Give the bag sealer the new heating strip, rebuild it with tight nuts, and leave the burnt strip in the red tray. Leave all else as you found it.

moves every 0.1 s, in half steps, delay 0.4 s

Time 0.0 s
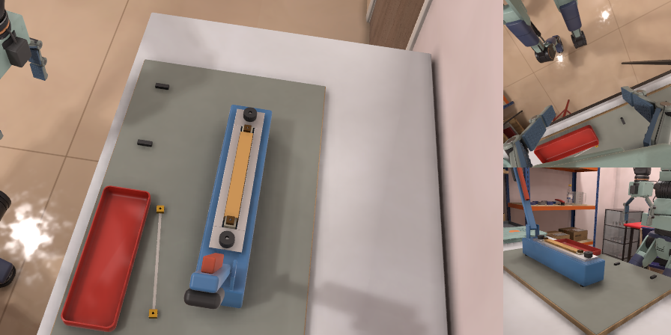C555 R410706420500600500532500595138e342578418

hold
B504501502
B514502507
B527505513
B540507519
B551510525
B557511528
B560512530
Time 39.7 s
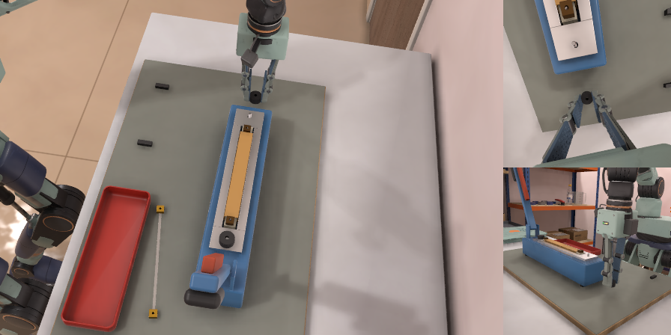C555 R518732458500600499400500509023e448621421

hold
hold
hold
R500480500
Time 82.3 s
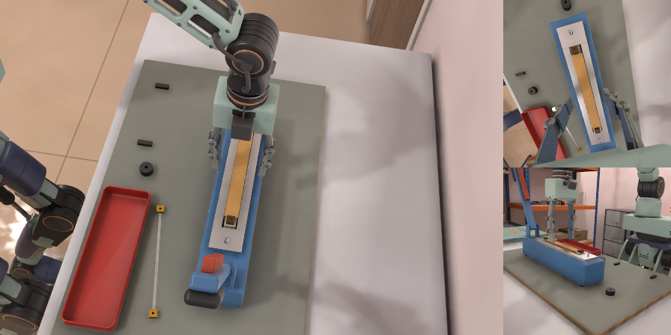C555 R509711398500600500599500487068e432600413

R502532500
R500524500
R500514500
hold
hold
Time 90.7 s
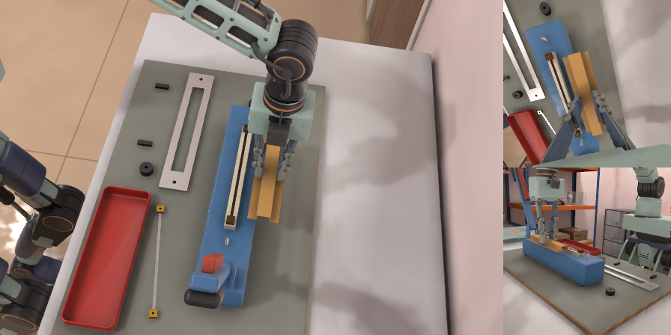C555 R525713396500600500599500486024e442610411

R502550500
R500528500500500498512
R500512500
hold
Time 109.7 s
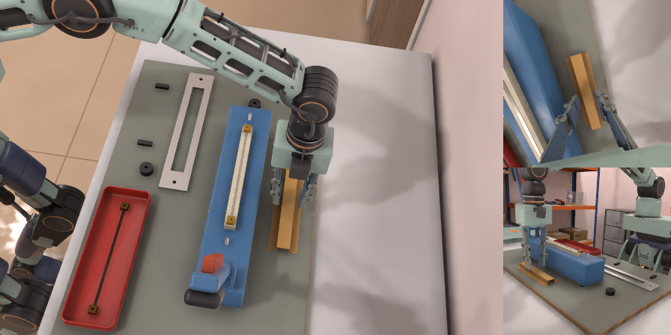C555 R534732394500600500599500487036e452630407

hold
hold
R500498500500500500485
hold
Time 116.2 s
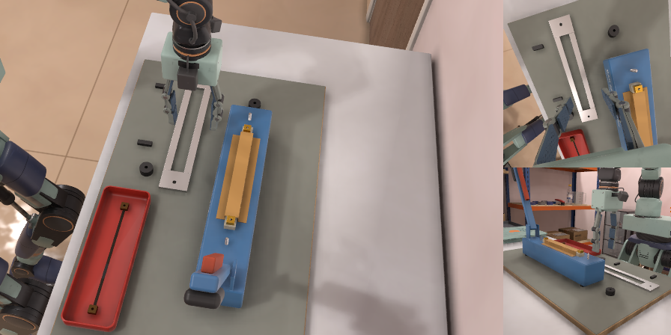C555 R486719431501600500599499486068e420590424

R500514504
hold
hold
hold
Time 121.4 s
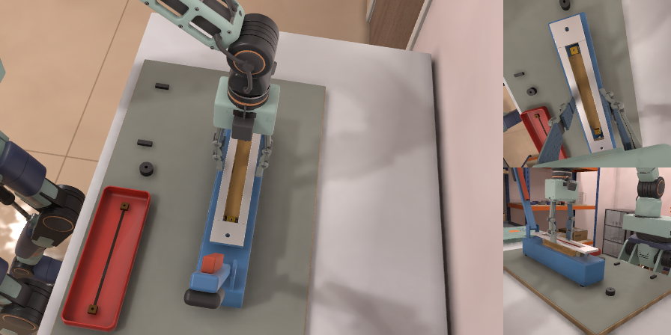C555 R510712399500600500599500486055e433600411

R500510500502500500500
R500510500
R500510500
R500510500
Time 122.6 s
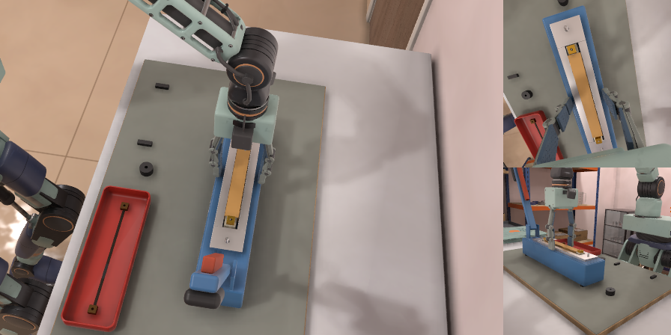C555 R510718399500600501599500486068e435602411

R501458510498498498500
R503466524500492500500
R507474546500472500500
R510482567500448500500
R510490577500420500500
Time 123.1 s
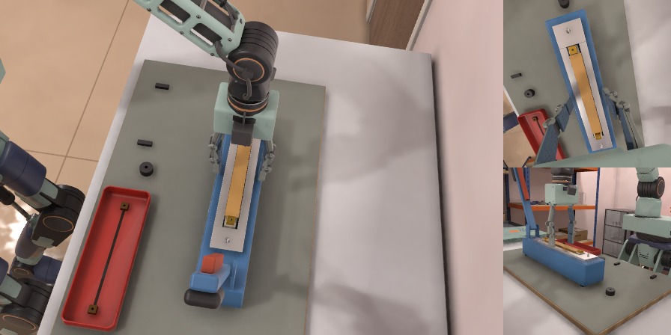C555 R510714399500600500599500486068e433601411

R511494579500400500500
R512498577500392502500
R511500579500386502500e514514499
R511504579502388500500
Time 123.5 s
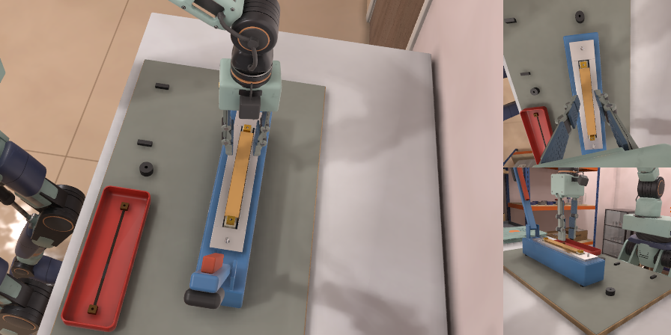C555 R511708409500600500600500507036e432599414

R510506577502388500500
R510512577502388500500
R511518579502388500500
R512526575500388500500
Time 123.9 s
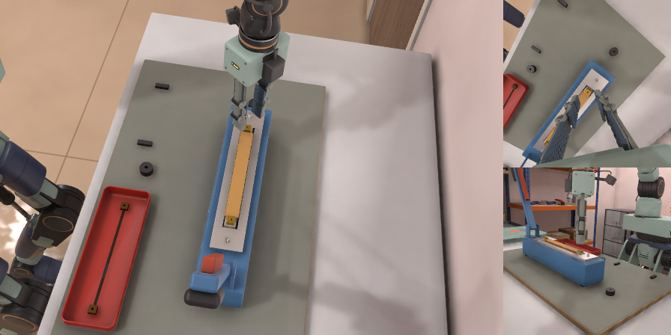C555 R513707426499600499564501577036e434601416

R510534567500392500500
R509544559502398500500
R507552545502410498500
R504556530502430498500
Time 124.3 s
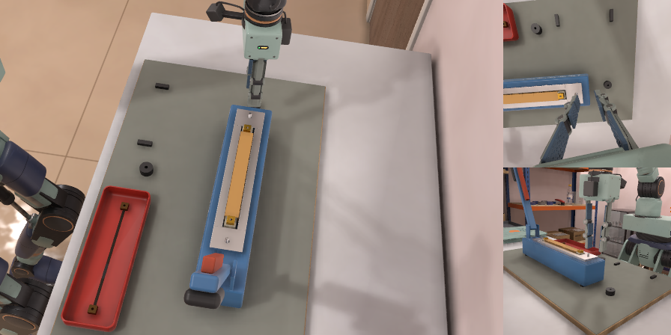C555 R516710443499600500485500599036e439606417

R503554518500456500500
R501546510500476500500
R502534504502490500500
R500514500
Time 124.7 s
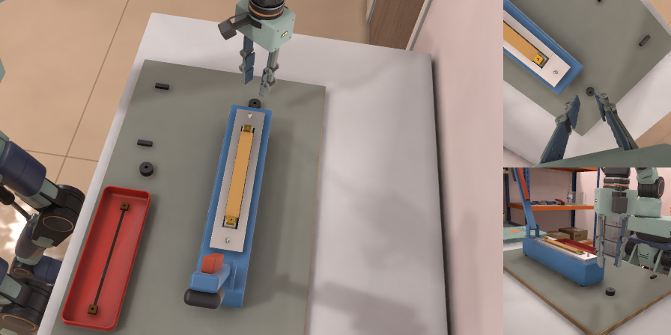C555 R518719456500600500420500561036e445615420

R500506498500500498500
hold
hold
hold
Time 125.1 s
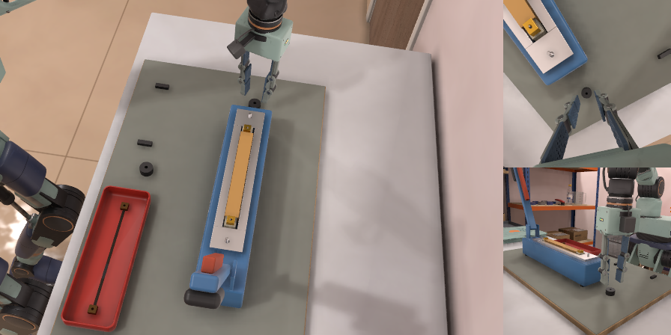C555 R518729459499600500409500541036e448621420

hold
hold
R500516498
R500530498
R500532498
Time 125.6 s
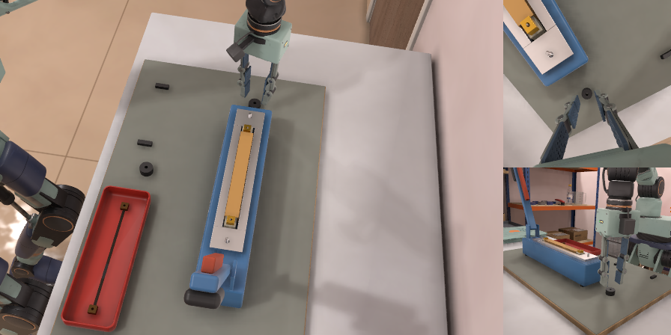C555 R518730458500600500409500541036e448621420

R500522500
R500512500
hold
hold
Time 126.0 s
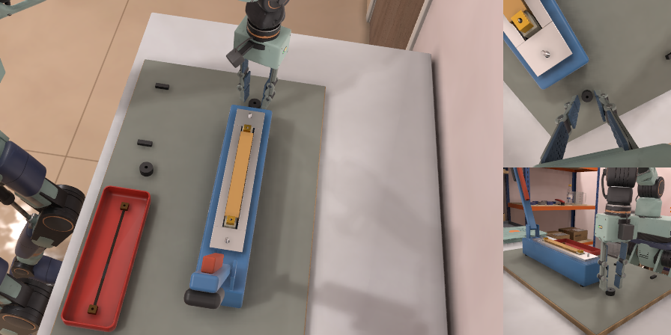C555 R518734458500600500409500541036e449622420

R500500502500500500482
hold
hold
hold
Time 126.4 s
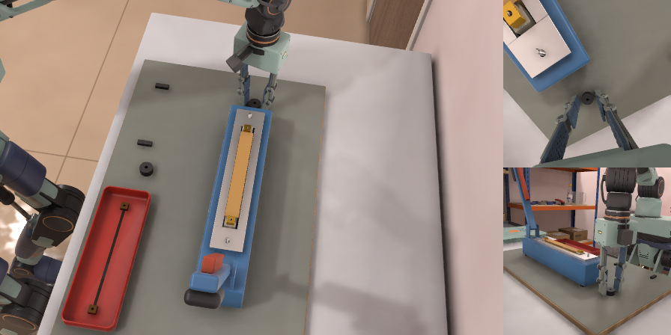C555 R518736458500600500409500541036e450624421

hold
R500500500500500500492
hold
hold
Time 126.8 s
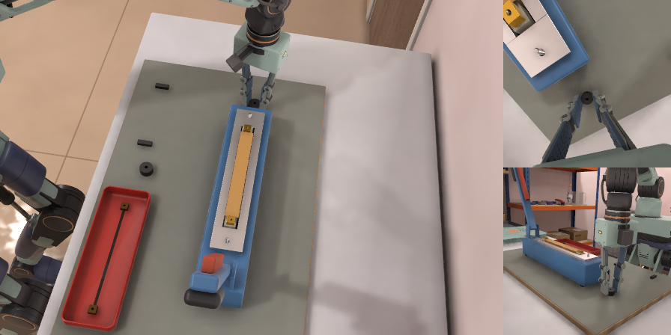C555 R518736458500600500409500541025e450624421

R500484500
R500464498500496500500e493486488
R498448494500478500500
R497442488500456502500
R493436480500430502500
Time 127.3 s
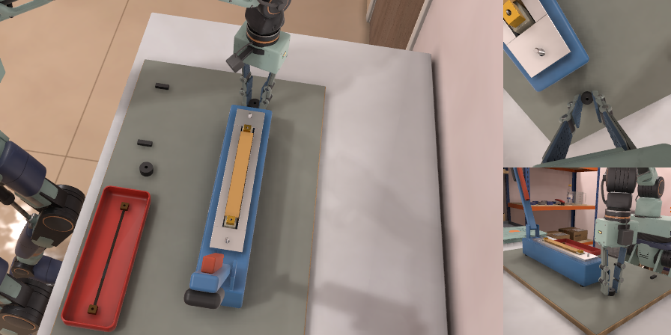C555 R518736458500600500409500541025e450624421

R492436467500414500500
R489442455500406500500
R487450449500406502500
R485462449500416502500
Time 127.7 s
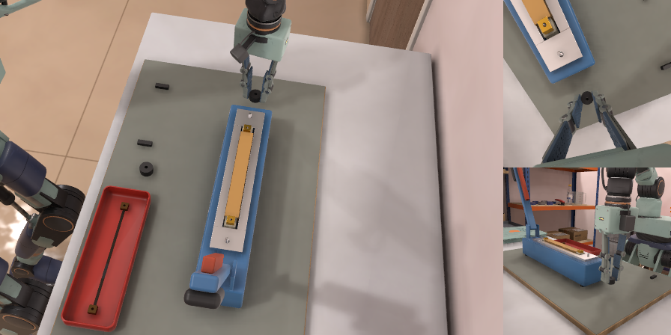C555 R518726457500600500403500525025e448620417

R487470451500424500500
R489480455498442500500
R490488459498458502500
R492498469500476502500
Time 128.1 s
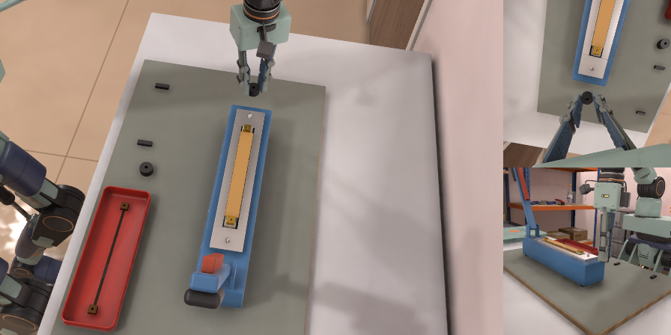C555 R515714448500600500409500459025e443613407

R493506480500490500500
hold
hold
R500500500
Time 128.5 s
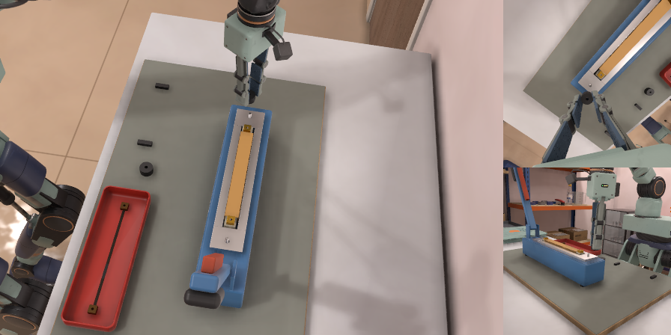C555 R513709438500600500437500423025e439610398

hold
hold
hold
hold
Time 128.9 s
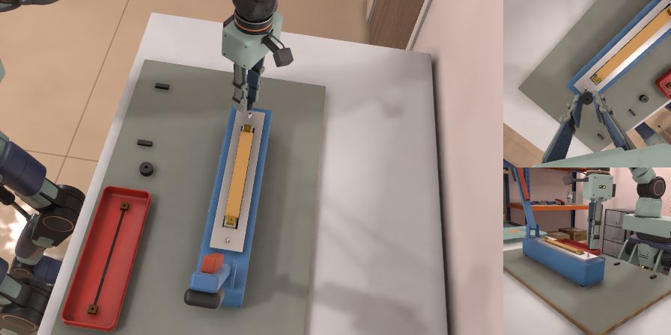C555 R512709435501600500440500420025e438609396

R510508495
R517514489
R512516493502498502500
R504512498
R500512500500500498500
R500514500
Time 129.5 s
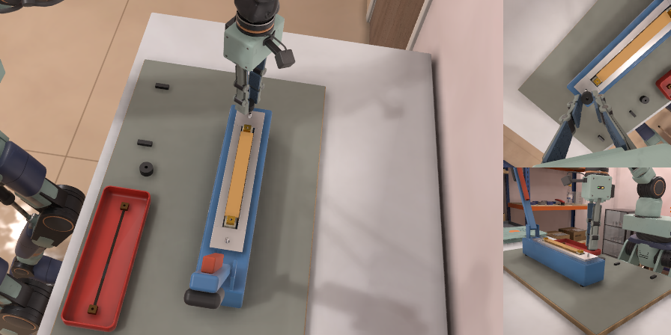C555 R513710434500600499440500420025e439610396

hold
hold
hold
hold
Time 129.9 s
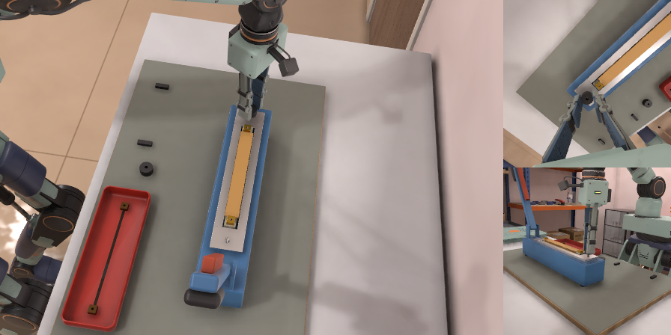C555 R514713434500600500441500420025e440612396

hold
R500506500
R500510500500508502500
R500508500500544502500e504502506
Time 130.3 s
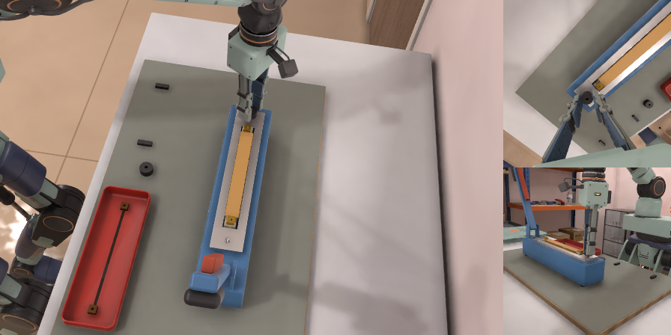C555 R514714434500600500441500420025e440612396

R500508500500582500500e499492516
R500508500498598500500e497488524
R500508500498604500500
R500508500500606500500
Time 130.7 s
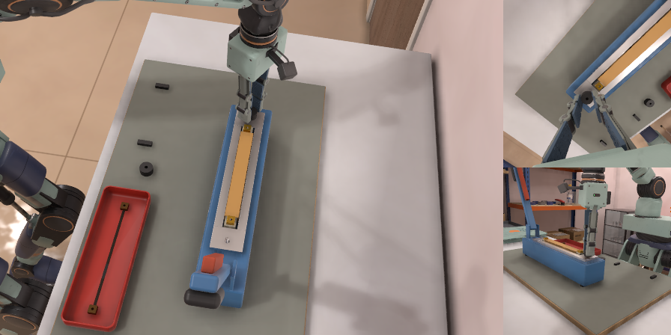C555 R514715434500600500435500424025e441613396

R500508500500606500500
R500508500500604500500
R500508500500604500500
R500508500500604500500
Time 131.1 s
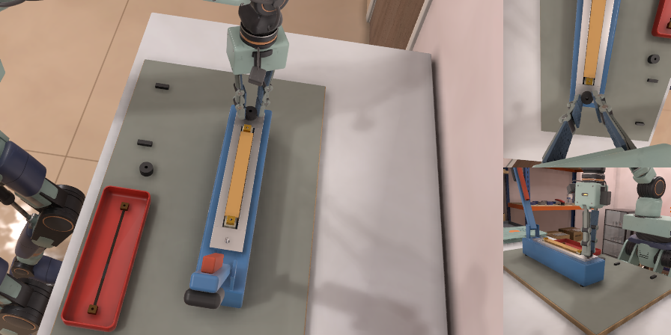C555 R514715434500600500401500486024e440610400

R500508500500604500500
R500508500500602502500
R500508500500604502500
R498508500500606500500
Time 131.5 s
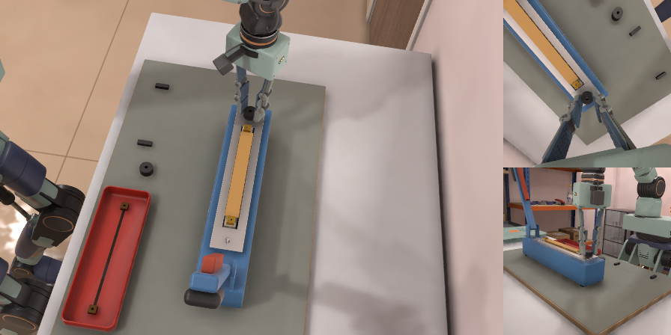C555 R514715434500600500420500560024e439607406

R498508502500604500500
R498508502500604502500e499498524
R498508502500604502500e501500522
R498508500500604502500
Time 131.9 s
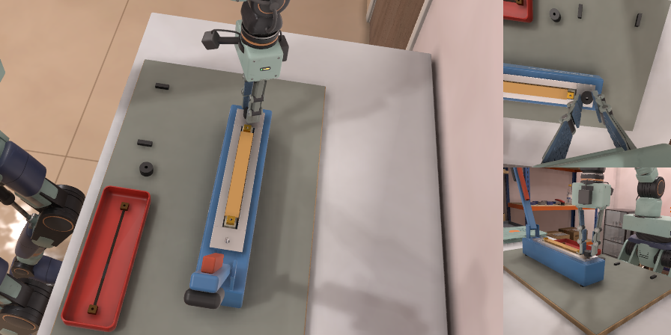C555 R514715434500600500485500599024e438606412

R498508500500604500500
R498508502498604500500
R498508502498604502500
R498508502500604502500
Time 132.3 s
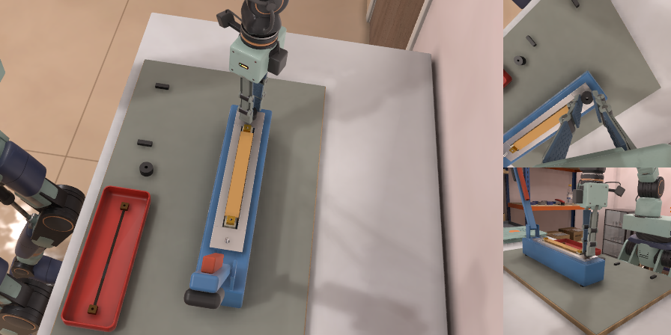C555 R514715433500600500559499581024e437604418

R498510500500604502500
R498510500500606502500
R498510500500604502500
R498510502500606502500
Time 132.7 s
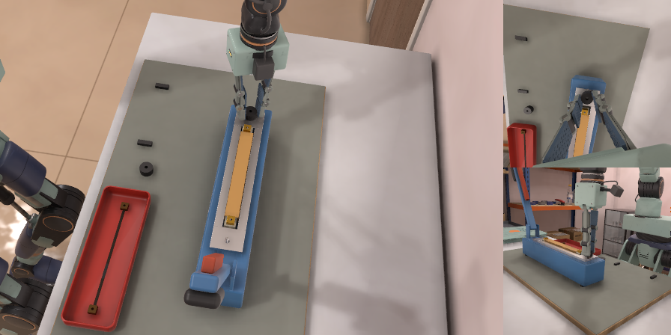C555 R514715433501600500598500517024e436604424

R498510502500600502500
R498510502500572502500
R498510500500540502510
R498510500500518502506
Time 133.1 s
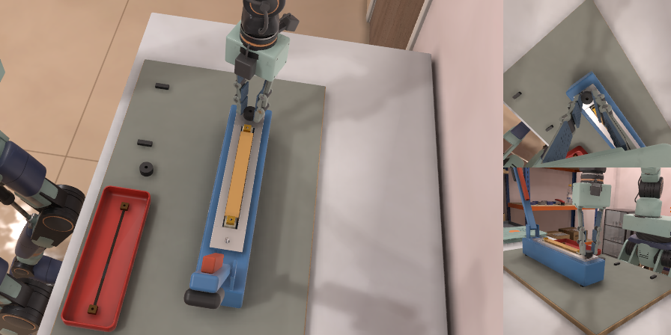C555 R514715433501600500582500443024e435604430

hold
hold
hold
hold
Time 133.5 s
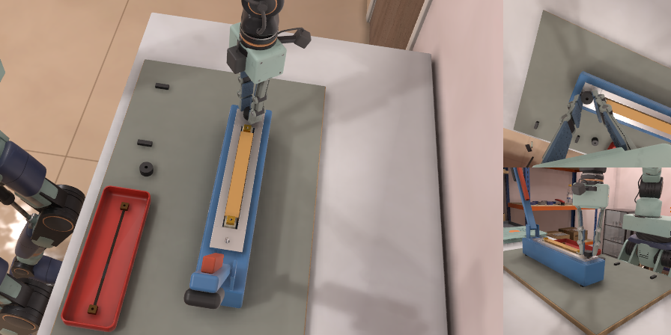C555 R514715433500600500548500412028e435605435

R500498500500454500500
R500496500500408500500
R502494500500392498500
R502496500500392498500e502494462
R500496500500388500500
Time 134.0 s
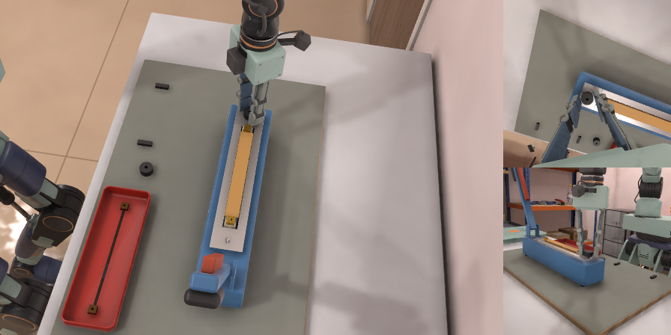C555 R514716433500600500552500414031e435605435

R500494500502390500500
R500494502502390500500
R500496500500390500500
R500498500500388500500
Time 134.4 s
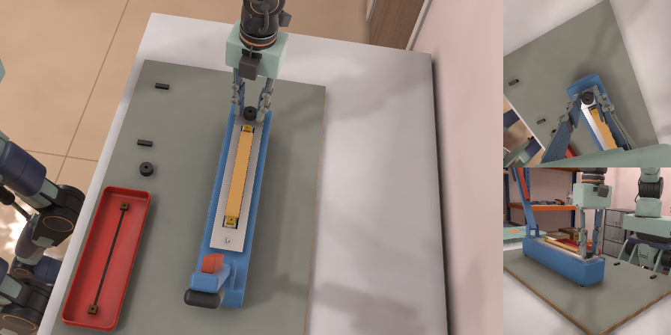C555 R514715433500600500598499478031e435604429

R500500500500390500500
R500500500500390500500
R500500500500390500500
R500500500500388500500
